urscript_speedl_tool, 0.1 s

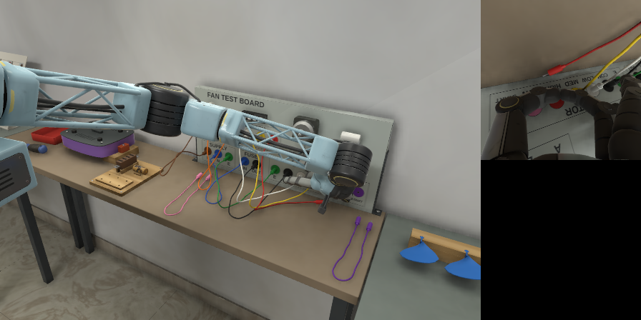R 266 548 894, 3 68 73, -88 -33 34, 0, tips 0 -12 158, 30 111 168, 0 7 160, -30 113 166. Camera 601, 1 45 89, 100 -2 0

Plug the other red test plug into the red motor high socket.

speedl(in_tool([-0.006, -0.003, 0.009, 0.00, 0.00, 0.00]), a=5)
rq_move(255)
set_thumb([0.000, 0.000, 0.000])
set_index([0.000, 0.000, 0.000])
set_middle([0.000, 0.000, 0.000])
set_ring([0.000, 0.000, 0.000])
